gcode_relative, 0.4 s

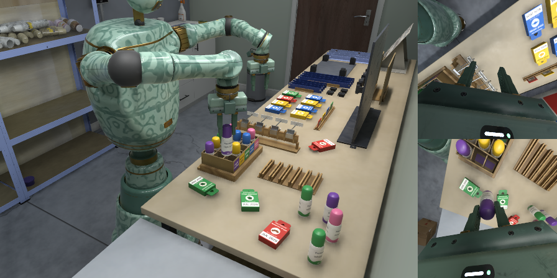R 480 -154 222, 0 0 -100, 82 58 0, 31. L 410 359 190, 0 2 -100, 76 65 2, 50. Base. Camera 858 -1004 697, -41 78 -48, 89 45 -2

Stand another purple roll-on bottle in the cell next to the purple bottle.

T1 G91 G1 X-51.0 Y68.0 Z0.4 A-0.2 B0.0 C4.1 S25.6
